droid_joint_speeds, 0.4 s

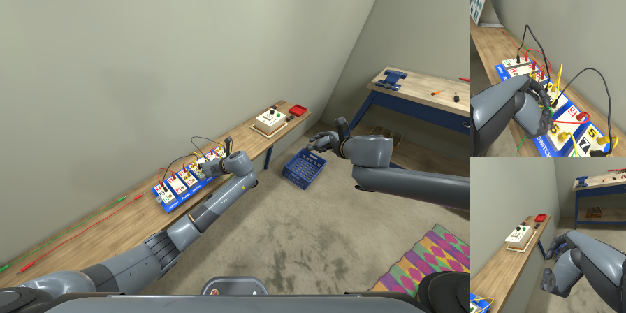R joints 54 105 -82 133 19 -32 153, 554 -279 218, 42 59 -69, 71 -69 -15, 8, tips 17 29 107, 25 63 109, 6 44 75, -13 40 67. L joints 24 1 -41 79 -32 -108 167, 584 110 70, 71 13 -69, 34 -92 18, 0, tips 16 -36 107, 24 -50 106, 6 -45 64, -13 -42 57. Torso joints 721. Base. Head 0 48. Camera 125 -1 624, 67 0 -74, 0 -100 0

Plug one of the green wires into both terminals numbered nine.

[0.00, 0.00, 0.00, 0.00, 0.01, 0.00, -0.01, 0.91, 0.000, 0.000, 0.000, 0.000, 0.000, 0.000, 0.000, 0.000, 0.000, 0.000, 0.000, 0.000, 0.01, 0.00, 0.01, -0.03, 0.01, 0.02, 0.01, 1.00, 0.000, 0.000, 0.000, 0.000, 0.000, 0.000, 0.000, 0.000, 0.000, 0.000, 0.000, 0.000, -0.001, 0.000, 0.000, 0.000, 0.00, 0.00]
